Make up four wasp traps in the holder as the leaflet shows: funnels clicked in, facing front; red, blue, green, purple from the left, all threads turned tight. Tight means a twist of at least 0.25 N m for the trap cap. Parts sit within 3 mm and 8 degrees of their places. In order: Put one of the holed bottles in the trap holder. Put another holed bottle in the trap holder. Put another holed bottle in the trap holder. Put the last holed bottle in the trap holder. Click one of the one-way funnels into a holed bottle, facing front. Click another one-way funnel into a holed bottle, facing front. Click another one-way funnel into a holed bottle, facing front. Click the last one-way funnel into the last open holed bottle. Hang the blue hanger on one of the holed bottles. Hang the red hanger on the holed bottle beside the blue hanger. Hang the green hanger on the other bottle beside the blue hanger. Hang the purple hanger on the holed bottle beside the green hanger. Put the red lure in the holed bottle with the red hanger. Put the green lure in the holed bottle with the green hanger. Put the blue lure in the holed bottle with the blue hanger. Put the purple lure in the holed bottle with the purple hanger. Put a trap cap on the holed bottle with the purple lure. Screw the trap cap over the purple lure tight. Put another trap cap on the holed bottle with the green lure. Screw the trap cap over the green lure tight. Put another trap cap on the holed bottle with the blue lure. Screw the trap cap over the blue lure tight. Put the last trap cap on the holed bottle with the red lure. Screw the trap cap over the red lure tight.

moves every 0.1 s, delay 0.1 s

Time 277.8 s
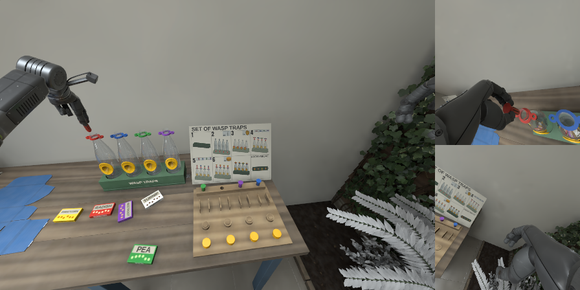C537 R611540323500600500508500600052t515513624i524580625m507580625r490540566l479539559e636544247 L370570383497600501561503421010t516466624i524441625m506440625r490459561l479460555e387545288 E500536

L505503498501500501500m500501499r500501500
L504503498t500499500r500501501l500500501
L502504499t500497499
L500505499t500493498i499503499m500503499
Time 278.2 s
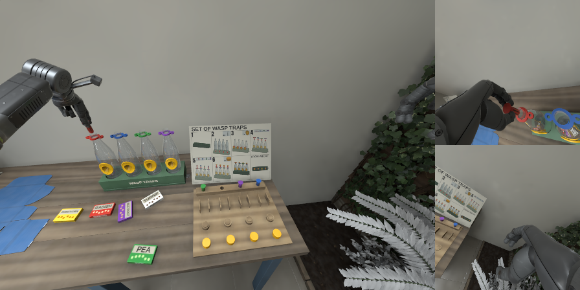C537 R611540323500600500508500600052t515513624i524580625m507580625r490540566l479539559e636544247 L371572383496600502561504421011t516466624i524441625m506440625r490459562l479460556e386547287 E500536

L499506499r500499498l500500498
L500505499m500504499
L500505499t500493498r500500497
L500505499r500499497l501499498
